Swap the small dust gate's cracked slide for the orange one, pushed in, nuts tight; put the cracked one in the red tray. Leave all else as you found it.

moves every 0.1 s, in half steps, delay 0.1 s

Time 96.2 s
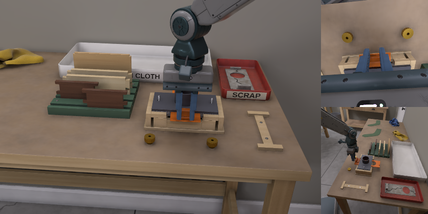C528 R520609440501600500400501505019e575503391

hold
hold
R500500503
R500498507
R500500510
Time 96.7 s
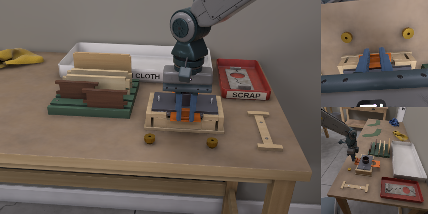C528 R520609441501600500400501505019e575503391

R501500512
R500500510
R502500509
R502500509
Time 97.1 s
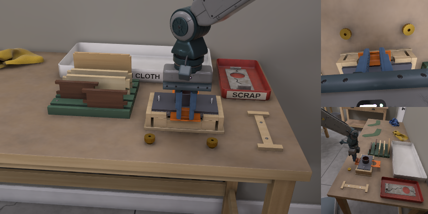C528 R520609443501600500400501505019e575504393

R501500512
R500500510
R500500500
hold
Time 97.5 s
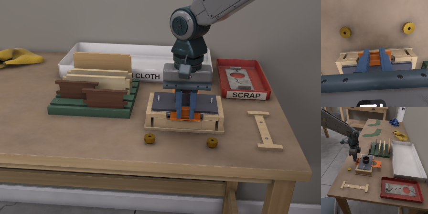C528 R520609444501600499400501505020e575505394

hold
hold
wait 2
R501478494
R502456489500496500500
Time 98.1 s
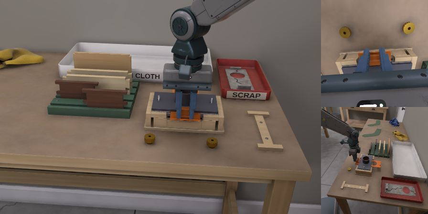C528 R520609444501600500400501505019e575505393

R508434487500480500500
R517424490500458500500
R528444487500428500500
R537476483500404500503
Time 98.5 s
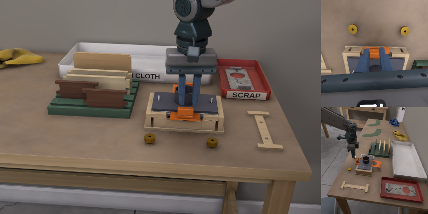C528 R522595441500600500402500482019e580499384

R540496480499392498500
R542502479500390497506e539492486
R542516479502388499500
R539536481500394500506
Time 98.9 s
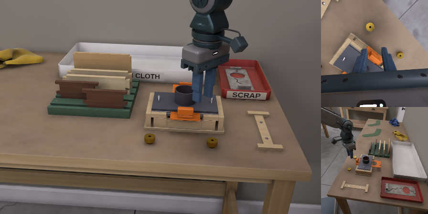C528 R530594437500600500436501423028e586497381

R529566486499420498500
R516590491499452498507
R506582495500478500500
R502556496
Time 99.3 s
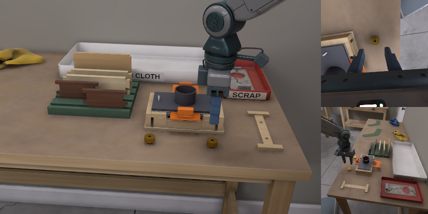C528 R536607434500600500491500400041e591499386

R502526499
R500508500500500500500
hold
hold
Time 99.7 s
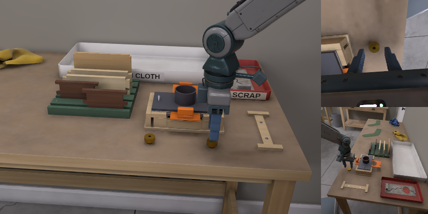C528 R537615434500600500494500400041e591502390

hold
R501516502
R501532502
R501540502
R502536499498500501500
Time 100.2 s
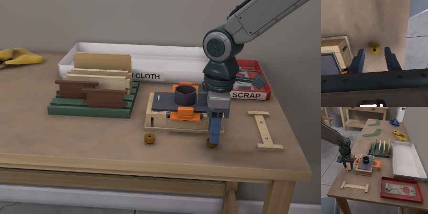C528 R537618434500600500494501400041e590503392

R502522499
hold
hold
hold
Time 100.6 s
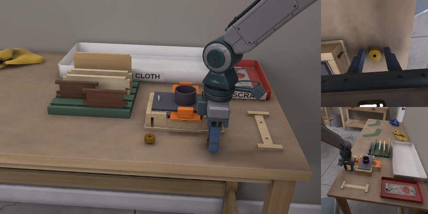C528 R537623434500600500494500400041e590505396

R500500500500500500472
hold
hold
hold
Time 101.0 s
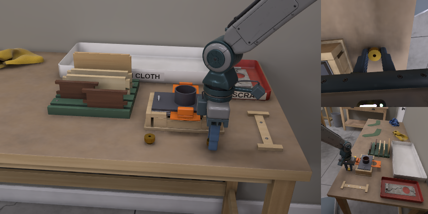C528 R537623434500600500494500400024e589505396

R500496500
R500484500500498500500
R500468500502494499500
R500444500502482499500
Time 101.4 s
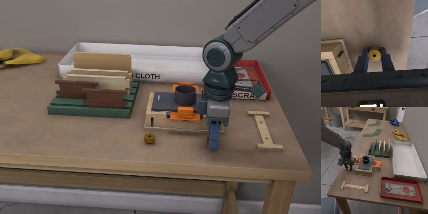C528 R537622434500600500494500400024e590505395

R501422502500468500500e527480465
R502406509500452500500
R501402519500438500500
R501424542499422498500
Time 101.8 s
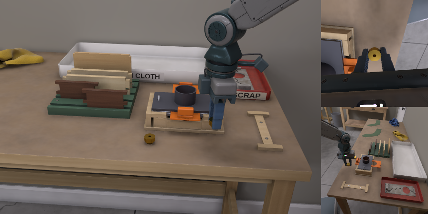C528 R537606435500600501518501402024e594500387

R503456565499408498500
R505484584500400500500
R505496588502400499500
R503502585502406499500e525566578
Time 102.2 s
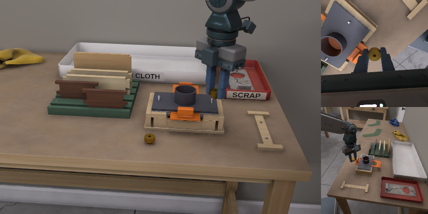C528 R538594447500600500574500433024e601506395

R501506576502416499500
R504516552501440502500
R500524527501468502500
R500518510502486499500
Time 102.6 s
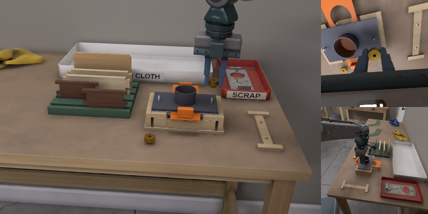C528 R539596463500600500599500487024e605518409

hold
R500500497500500500500
hold
R500500500
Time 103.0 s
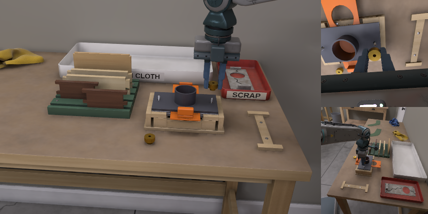C528 R539598464500600500600500493024e605520410

R501504502
R502508503
R502510503
R501510502
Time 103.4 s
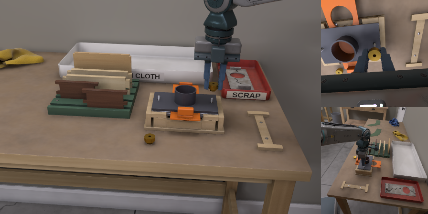C528 R539599464500600500600500493024e606520411

R500510500
R500510500
R500510500
R500510500
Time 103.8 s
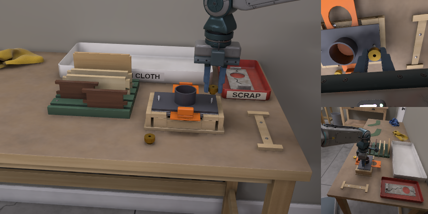C528 R539602465500600500600500493024e606521412

R500510500
R500510500
R500510500
R500510500
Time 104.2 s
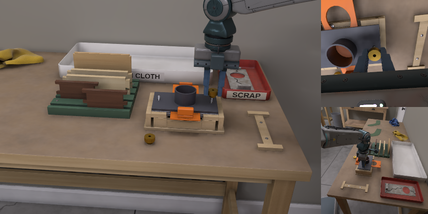C528 R539604465500600500600500493024e605522412

R500510500
R502510499
R500510497
R500510497498500501500
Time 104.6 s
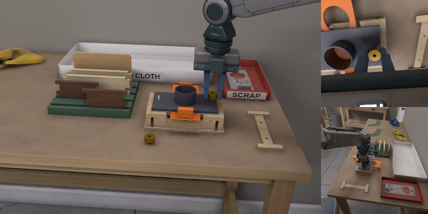C528 R539607465500600500600500492024e606523413

R500508500
hold
hold
R501502502500550500500
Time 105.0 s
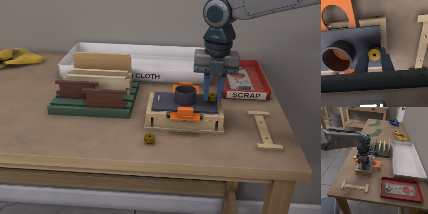C528 R539607464500600499600500493023e606523413

R501500502500600500500e477476482
R501500502500618500500
R501500502500620500500
R501500502500620500500
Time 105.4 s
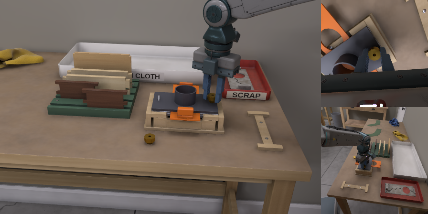C528 R539608464499600500579500439023e602519410

R501500502500620500500
R501500502500620500500e469478481
R501500502500620500500
R501500502500618500500
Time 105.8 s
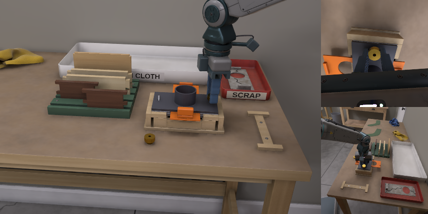C528 R539608465500600500501500400023e594513406

R501500502500618500500
R501500502500620500500
R501500502500620500500e472490486
R501500502500620500500
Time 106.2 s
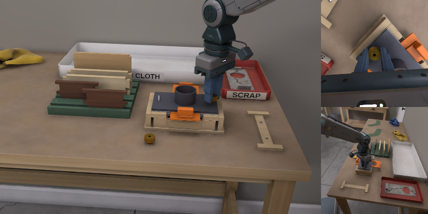C528 R539608465500600500423500436023e586510402

R500500500501620502500
R500500500501620502500
R500500500500618500500
R500500500501618502500
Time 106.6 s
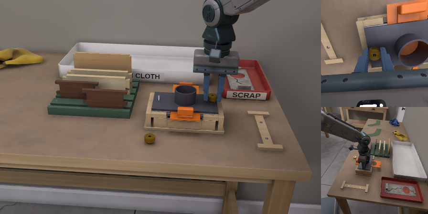C528 R539608465501600500402501521023e579508399

R498500501501620502500e478496491
R498500501501620502500
R498500501501618502500
R498500501501618502500
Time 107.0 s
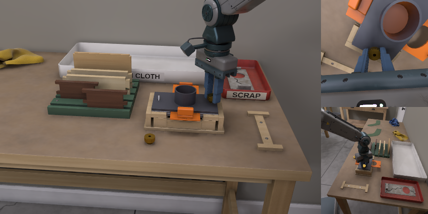C528 R539608465501600499455501589023e574507396

R498500501501620502500
R498500501501620502500
R498500501503612500500
R498500501503570500500
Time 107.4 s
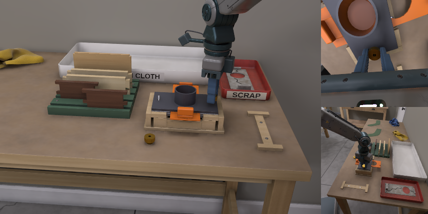C528 R538608464500600499542501591023e567507394

R500500503501516502511
R500500503500454500500e518500507
R500500503502406499500
R502500499502384499500
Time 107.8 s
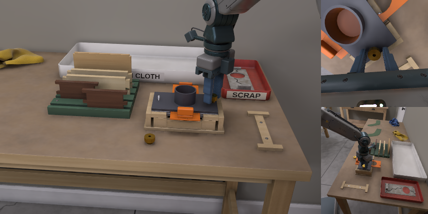C528 R538608465500600499556501583034e566507394

R500500497500380500500
R500500500499380498500
R501500502499380498500
R500500500500380500500e533504515
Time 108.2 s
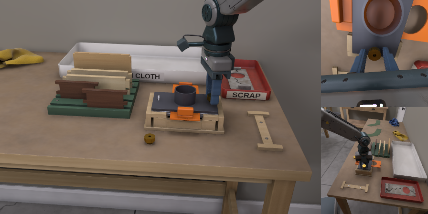C528 R538608465500600500472500596034e572507396

R502500499500380500500
R502500499499380498500
R499500498499382498500
R500500500500382500500
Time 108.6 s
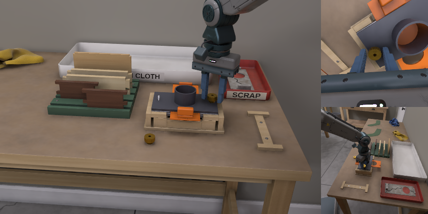C528 R538608465501600500404501526034e580508399

R502500499500380500500e535510517
R500500500499380498500
R500500500499382498500
R500500500500382500500
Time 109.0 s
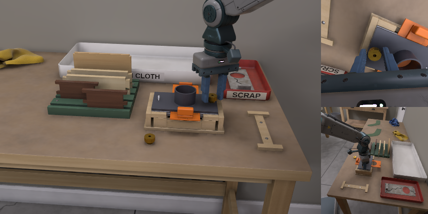C528 R539608465500600500413500451034e585509402

R500500500500380500500
R500502500502380499500e537518520
R500500500502380499500
R502500499500382500500
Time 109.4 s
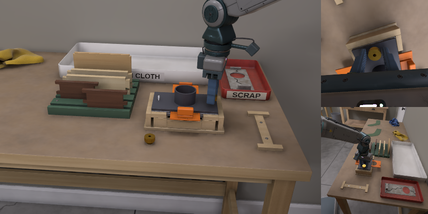C528 R539608465500600501484501401034e592513405

R500500500500382500500
R500500500500380500500
R500500500500380500500e537532523
R500500500502382499500
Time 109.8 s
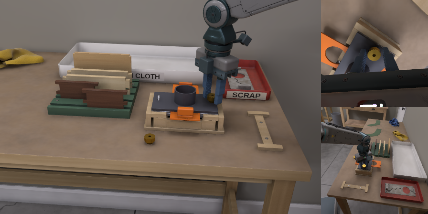C528 R539608465499600500567500426034e600517409

R500500500502390499500
R499500498500430500500
R500500500500482500481
R500500500500546500500e491490494
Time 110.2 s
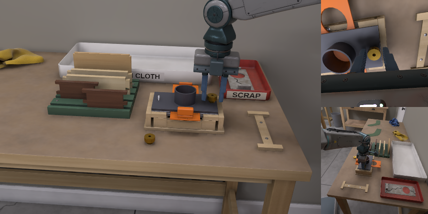C528 R539608465499600500600501491034e606523413

R500500500500596500500
R500500500498616501500
R500500500498620501500
R500500500500620500500e467474479
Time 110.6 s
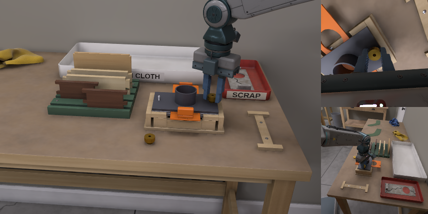C528 R539608465499600500579500439024e601519410

R500500500500620500500
R500500500500620500500
R500500500500620500500
R500500500500618500500
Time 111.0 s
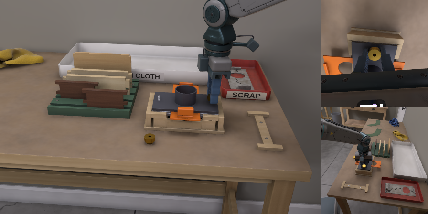C528 R539608465500600500501500400024e594513406

R500500500500618500500e471486484
R500500500500620500500
R500500500500620500500
R500500500501620502500
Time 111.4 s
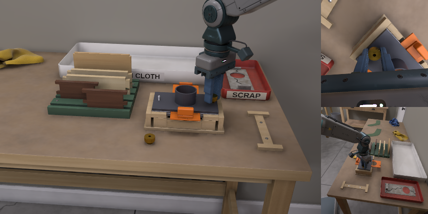C528 R539608465500600500423500437024e587510402

R500500500501618502500
R500500500500618500500
R500500500500620500500e476496491
R500500500501620502500
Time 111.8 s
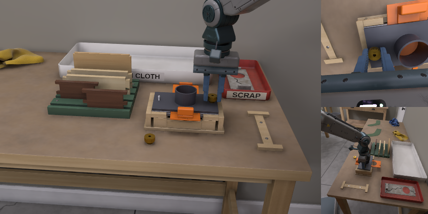C528 R539608465501600500402501520024e579508399

R500500500501620502500
R498500501500620500500
R498500501501618502500
R498500501501618502500
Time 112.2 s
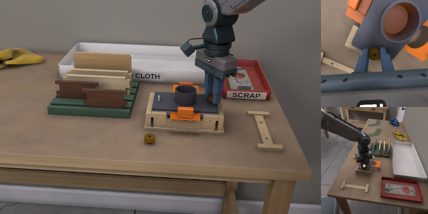C528 R539608465501600499456501590023e573507396

R498500501501620502500
R498500501501620502500e478498491
R498500501501612502500
R498500501501570502500
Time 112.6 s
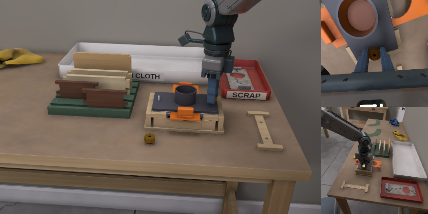C528 R538608465500600499551501586023e566507394

hold
hold
R498500501503500500500
hold
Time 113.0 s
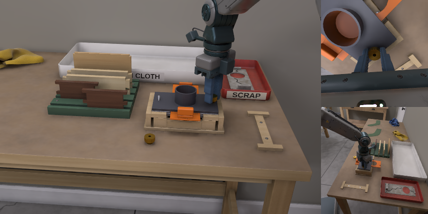C528 R538608465500600499568501573023e565507393

hold
R498500501501448502511
R498500501500398500500
R503500500500382500500
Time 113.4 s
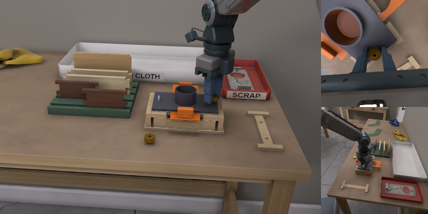C528 R538608465500600499557501582034e566507394

R502500499500380500500
R500500500500380500500e533502511
R500500500500380500500
R501500502500382500500
